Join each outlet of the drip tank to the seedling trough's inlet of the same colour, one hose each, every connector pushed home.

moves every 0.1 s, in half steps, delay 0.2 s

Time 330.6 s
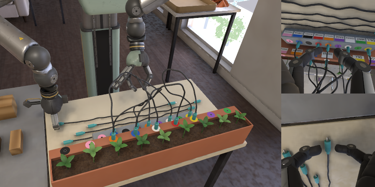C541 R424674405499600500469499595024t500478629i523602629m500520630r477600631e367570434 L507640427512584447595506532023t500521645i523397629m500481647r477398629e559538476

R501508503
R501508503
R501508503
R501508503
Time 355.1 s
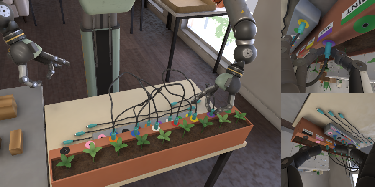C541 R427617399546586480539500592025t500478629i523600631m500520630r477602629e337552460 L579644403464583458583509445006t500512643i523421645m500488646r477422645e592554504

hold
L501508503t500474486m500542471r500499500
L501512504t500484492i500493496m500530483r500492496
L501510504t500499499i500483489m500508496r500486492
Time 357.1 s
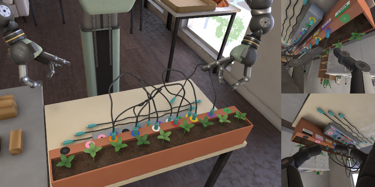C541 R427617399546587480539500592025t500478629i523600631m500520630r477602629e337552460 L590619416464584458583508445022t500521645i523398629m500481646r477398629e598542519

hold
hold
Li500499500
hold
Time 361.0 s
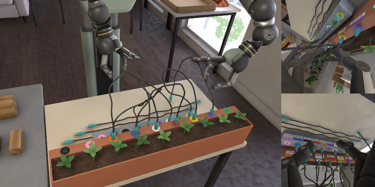C541 R486631442531593480568493573045t500462645i523599632m500525647r477602629e399541423 L573620415438576481565537434022t500521645i523397629m500481646r477398629e590543502

R558518533t500503500i500503497m500494499
R559518531t500511497i500501499m500481493r500498502
R557518531t500502500i500503497m500501500r500500499
R559520531501500498500m500502501
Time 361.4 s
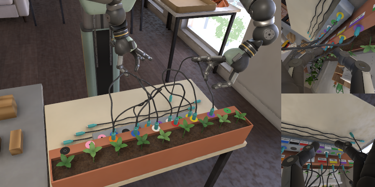C541 R501636450530593480569493572026t500473645i523599633m500517645r477602630e424543424 L573620415438576481565537434022t500521645i523397629m500481646r477398629e590542503

R559520531t500501501m500511503
R556518533r500504496
R557516531r500504496
R557518531r500504496
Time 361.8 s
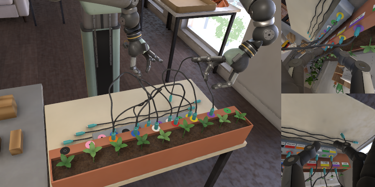C541 R514640456530593481569493572027t500476645i523598633m500521646r477599633e440547428 L573620415438576481565537434022t500521645i523397629m500481646r477398629e590542503

R557518531e562512528
R553518529
R546514527 Li500498499
R533510520r500504496
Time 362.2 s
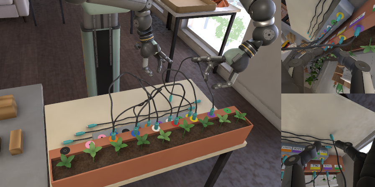C541 R526644462530593480569493572028t500477645i523598633m500522646r477599633e451549432 L573620415438576481565537434022t500521645i523397629m500481646r477398629e590542503

R519506513
R506502506
hold
Rr500504496 Li500499499
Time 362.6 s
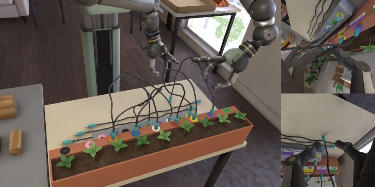C541 R533647466531593480569493572028t500477645i523598633m500522646r477598633e458552437 L573620415438576481565537434022t500521645i523397629m500481646r477398629e590542503

R497498501
hold
hold
R496498501r500504496 L495498502
hold
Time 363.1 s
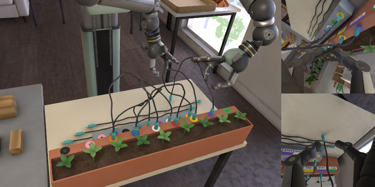C541 R533647466531593480569493572028t500477645i523598633m500522646r477598633e459552437 L573620415438576481565537434022t500521645i523398629m500481646r477398629e590542503

R496498501
Rr500506494
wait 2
R501502498496504499500r500504496
R504508495492508497500
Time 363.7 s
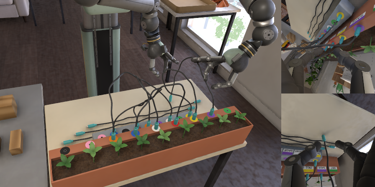C541 R532647465531593480569493572028t500477645i523598633m500522646r477599633e458552437 L573620415438576481565537434022t500521645i523398629m500481646r477398629e590542503

R512516491488512498500
R518524485484516497500
R521528482480520495500
R522532480476522496500r500504496
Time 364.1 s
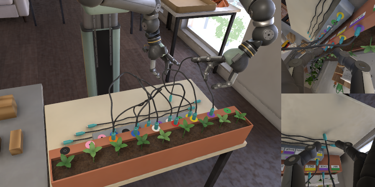C541 R535650463530591472573496568028t500477645i523598633m500522646r477598633e464554441 L573620415438576481565537434022t500521645i523398629m500481646r477398629e590542503

R522532480476522496500 Li500498498
R522530480480520495500e541542546
R517528481485514495500r500504496e520556528
R511530481489508496500e505558515
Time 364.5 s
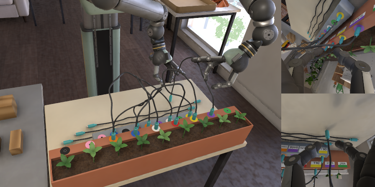C541 R539656459527585455583503556028t500477645i523598633m500522646r477598633e473559449 L573620415438576481565537434022t500521645i523398629m500481646r477398629e590542503

R507530481494504498500e499544508
R506526483498502499500e499524504
R504516489r500504496e497516501
R502508494e498508499
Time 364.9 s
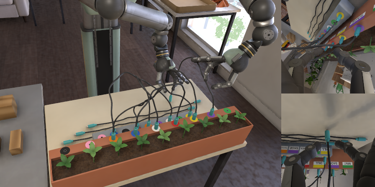C541 R543664453525580446587506549028t500477645i523598633m500522646r477598633e475570453 L573620415438576481565537434022t500521645i523397629m500481646r477398629e590542503

R499504497
hold
Rr500504496
hold
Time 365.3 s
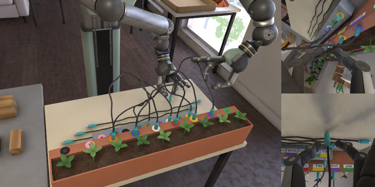C541 R544666452525580446587506549028t500477645i523598633m500522646r477598633e475571453 L573620415438576481565537434022t500521645i523397629m500481646r477398629e590542503

R497498501
R498502499
R499506496
R502508494r500504496
R503508492e492518497
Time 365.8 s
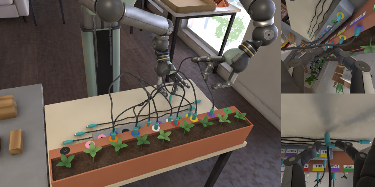C541 R544666451525580446587506549028t500477645i523598633m500522646r477597634e475571453 L573620415438576481565537434022t500521645i523397629m500481646r477398629e590542503

R500508494e491522497
R498508493e492518497
Rr500504497e496510499
Li500499499
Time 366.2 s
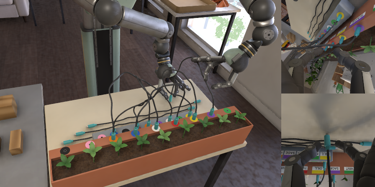C541 R545669450525580446587506549028t500477645i523598633m500522646r477597634e473575453 L573620415438576481565537434022t500521645i523397629m500481646r477398629e590542503

hold
Rr500504496
Li500499499
Rt500502500m500498500r500503497 Li500500499
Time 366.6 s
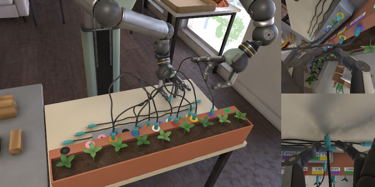C541 R545669449525580446587506549028t500477645i523598633m500522646r477600632e473575453 L573620415438576481565537434022t500521645i523398629m500481646r477398629e590542503

Rt500505500m500496500
Rm500496500 Li500500499
Rt500505500m500496500 Li500501502
Rt500505500m500496500 Li500503504
Rt500505500m500496500
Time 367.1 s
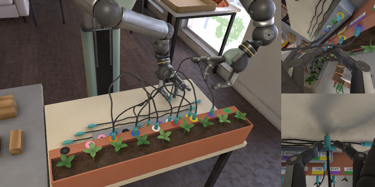C541 R545669449525580446587506549020t500481645i523598633m500519646r477599632e473575453 L573620415438576481565537434021t500521645i523399630m500481646r477398629e590542503

Rt500505500m500496500 Li500502501
Rt500505500m500496500 Li500497498
Rt500505500m500496500
Rt500503499m500494498r500503497 Li500494494
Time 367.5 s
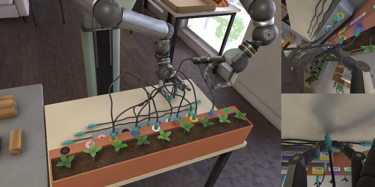C541 R545669449525580446587506549012t500485645i523598633m500515646r477599632e473575453 L573620415438576481565537434021t500521645i523402634m500481646r477398629e590542503

Rt500508496i500501499m500485493r500500499 Li500496496
Rt500513493i500498502m500477488r500497502 Li500495495
Rt500514493i500495504m500477489r500495504 Li500496496
Rt500515493i500495504r500495503 Li500497497
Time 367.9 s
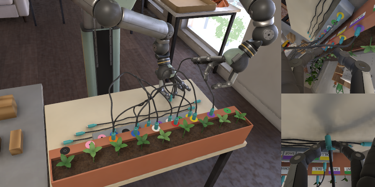C541 R545669449525580446587506549009t500487645i523597634m500513646r477596635e473575453 L573620415438576481565537434022t500521645i523402633m500481646r477398629e590542503

Ri500495504r500497502
Ri500495503r500498501
Li500495495
R499496502t500519491m500471485
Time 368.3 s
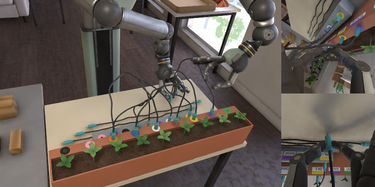C541 R545669449525580446587506549008t500487644i523592638m500513646r477588641e473575453 L573620415438576481565537434021t500521645i523403634m500481646r477398629e590542503

R499490502t500527484i500496502m500460474
R497480501t500528483i500494503m500460473
R496468501i500494504r500504497
R492456499t500527484i500494503m500460473
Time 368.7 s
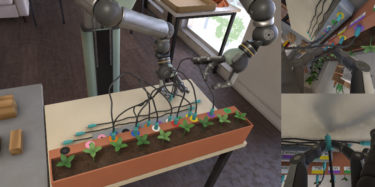C541 R545668450525580446587506549007t500488644i523587640m500512645r477585643e473575453 L573620415438576481565537434021t500521645i523402633m500481646r477398629e590542503

R484450498504502501500i500495502
R473446493506504500500i500498501e480466472 L501498504498498499500
R460444488511506500500i500497501e473442463 L511496506496496494500
R448448486513506500500e467426461 L524496511494494492500
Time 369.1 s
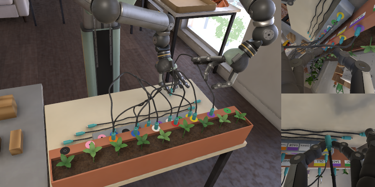C541 R543659449525581448587505549007t500488644i523580644m500513645r477584643e472571450 L573620415438576481565537434021t500521645i523402633m500481646r477398629e590542503

R439454481513506500500e459422460 L538494518492490487500
R435466475513506500500e452428462 L550494522491488484500i500498498
R433476468510504501500e448430467 L554492521489486483500
R430486463510504501500e442450467 L554494521490486481500
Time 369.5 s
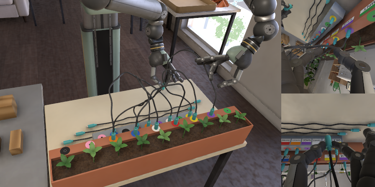C541 R532648445523586454589500545007t500488644i523578645m500513645r477584643e464556441 L580619418445579474572529437022t500521645i523402633m500481646r477398629e593541509

R433492462508504501500 L550494520490488481500i500497498
R442494467508504501500 L543494517491488484500
R455496476 L531496513493492489500i500496497
R475498487 L518498510496496494500i500495496
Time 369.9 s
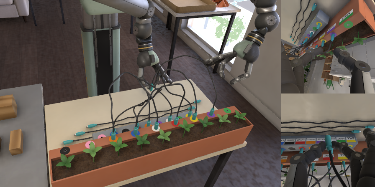C541 R516645436521589460591498542007t500488644i523578645m500513645r477584643e448545432 L593618422461583461581512443022t500521645i523402633m500481646r477398629e600541523

R487498493502500501500
hold
hold
L497496501
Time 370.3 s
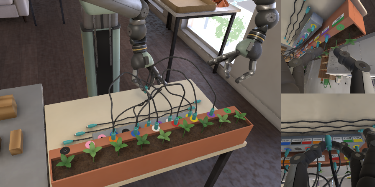C541 R513645434521590461591497542007t500488644i523578645m500513645r477584643e444545430 L596618423463584459583509445022t500521645i523398630m500481646r477398629e601541526

L497496501
hold
hold
hold
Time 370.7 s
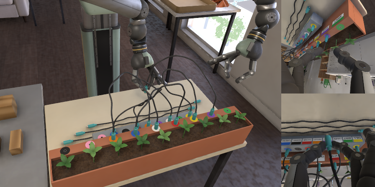C541 R513645434521590461591497542007t500488644i523578645m500513645r477584643e444545430 L596618423463584459583509445022t500521645i523397629m500481646r477398629e601541526

hold
hold
hold
hold
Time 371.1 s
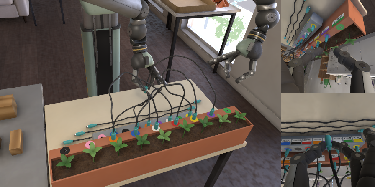C541 R513645434521590461591497542007t500488644i523578645m500513645r477584643e444545430 L596618423463584459583509445022t500521645i523397629m500481646r477398629e601541526

hold
R503498486 L495496515501500498500
R509498467 L491494531501502496500
R521498442 L487492555505506493500
R528500421e497506497 L484490575505508491500
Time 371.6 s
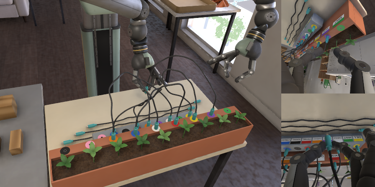C541 R514645432521590461591497542007t500488644i523578645m500513645r477584643e444545430 L596618425464584460583509444022t500521645i523397629m500481646r477398629e601541527

R531502411e503510499 L481488591505510491500
R531508413e508514501 L481488597508510490500
R527516423 L480490599508512490500e509510565
R522520431 L479490596508512490500e508518562
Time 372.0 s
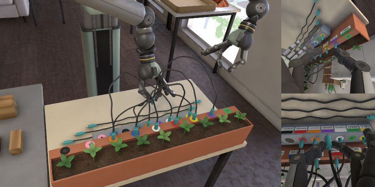C541 R521646415520590461591498542007t500488644i523578645m500513645r477584643e443546429 L592617441467588465580506440022t500521645i523397629m500481646r477398629e603539539

R514518454 L480504588508514488500
R509512474 L478518575512516485500
R503506486 L476542563513518481500
L476560551513520481500
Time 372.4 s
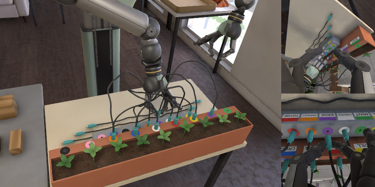C541 R526650402521590461591497542007t500488644i523578645m500513645r477584643e445550430 L588617461472592473574503433022t500521645i523397629m500481646r477398629e605543554

L476570545516522480500
L478576539516522480500
L480584531514522479500e498494453
L484584520514520479500e498502440
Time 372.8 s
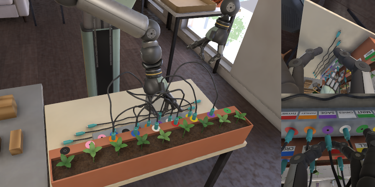C541 R526651401521590461591497542007t500488644i523578645m500513645r477584643e446551430 L583633473484598488561500421022t500521645i523397629m500481646r477398629e605545552

L488582511511520481500e496518433
L490580503510518482500e497530435
L494560500507512487500e495532449
R499498502 L496536501505506493500
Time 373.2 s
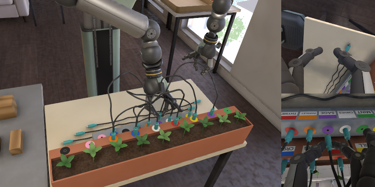C541 R526651401521590461591497542007t500488644i523578645m500513645r477584643e446551430 L581650476496600498550500413022t500521645i523397629m500481646r477398629e605546543

R497498501500502500500 L497516503501504496500
hold
R497498501500500500500 L497498503
hold
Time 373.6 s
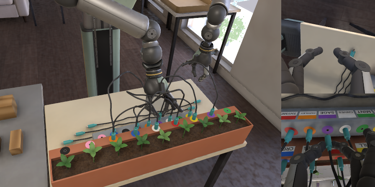C541 R527651401521590461591497542007t500488644i523578645m500513645r477584643e446551430 L581657476501600501546501411022t500521645i523397629m500481646r477398629e604551536

hold
R497502501501500496500
R498506499502500494500
R497510497501500492500
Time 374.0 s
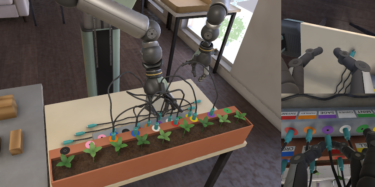C541 R527651401521590461591497542007t500488644i523578645m500513645r477584643e446551430 L581657476501600501546500411022t500521645i523397629m500481646r477398629e604551536

R497510497501500492500
R496510499501500492500
R498510499
R498510499
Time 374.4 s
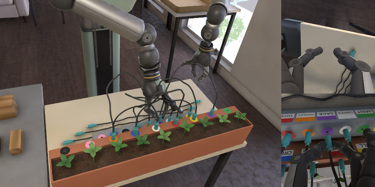C541 R527653400527588462590491542007t500488644i523578645m500513645r477584643e442554428 L581657476500600501546500411022t500521645i523397629m500481646r477398629e604551536

R497508501501500498500
R497508501
R497508501
R497510501
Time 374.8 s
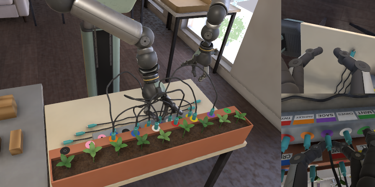C541 R527655400528588462590490541007t500488644i523578645m500513645r477584643e442555428 L581657476500600501546500411022t500521645i523397629m500481646r477398629e604551536

R497510501
hold
hold
hold
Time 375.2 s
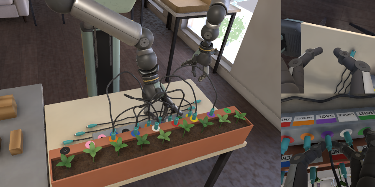C541 R527656400528588461590489541006t500489643i523578645m500513645r477584643e442556428 L581657476501600501546500411022t500521645i523397629m500481646r477398629e604551536

R497510501
R496516501
R495518502
hold
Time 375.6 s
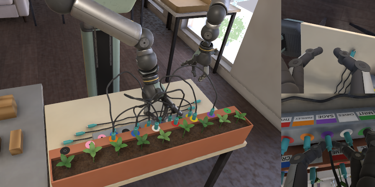C541 R527656400528588461590489541006t500489643i523578645m500513645r477584643e442556428 L581657476501600501546500411022t500521645i523397629m500481646r477398629e604551536

R497518501
R497516501
R495516502
R495518502
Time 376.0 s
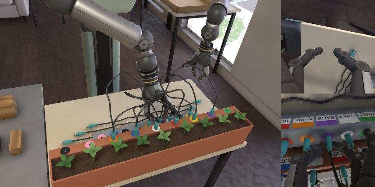C541 R527658400528588461590489541006t500489643i523578645m500513645r477584643e442557428 L581657476500600501546500411022t500521645i523397629m500481646r477398629e604551536

hold
hold
hold
R497506501t500524486i500501499m500461475r500503498
R497510503t500514493i500510495m500474487r500511493
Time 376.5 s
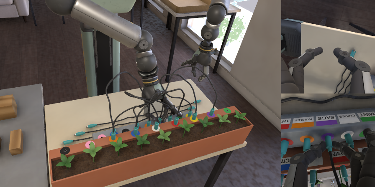C541 R527658400528588461590489541006t500489643i523578645m500513645r477584643e442557428 L581657476501600501546500411022t500521645i523397629m500481646r477398629e604551536

R497506503t500499500i500514492m500495498r500517488
R494500504t500491502i500519489m500506501r500515489
R495496502t500490502i500514491m500507501r500509493
R495492502t500490501i500511492m500506501
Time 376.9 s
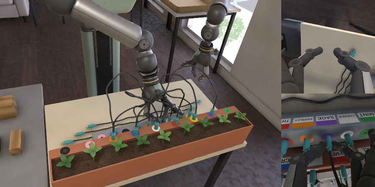C541 R527658400528588462590489542011t500486644i523590638m500515646r477595635e442557428 L581657476500600501546501411022t500521645i523397629m500481646r477398629e604551536

R494486504t500492501i500506495r500504497
R492482506t500494501m500501501
R490472511m500499500r500504497
R485464518m500499500r500504496
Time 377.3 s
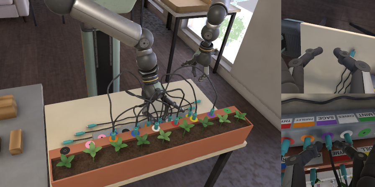C541 R526656401528588462590489541025t500477645i523601631m500520647r477599633e441556427 L581657476500600501546500411022t500521645i523397629m500481646r477398629e604551536

R481456529t500501500
R477454543t500503500e486468497
R471458558r500504496e484464498
R467466571r500504496
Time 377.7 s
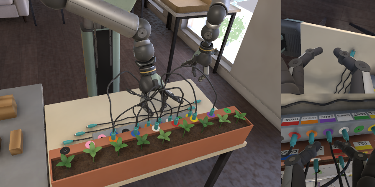C541 R522647407528588462590489541025t500476646i523602629m500519647r477599632e437549426 L581657476500600501546501411022t500521645i523397629m500481646r477398629e604551536

R465472577500500500500
R468478573
R473482558
R482488538
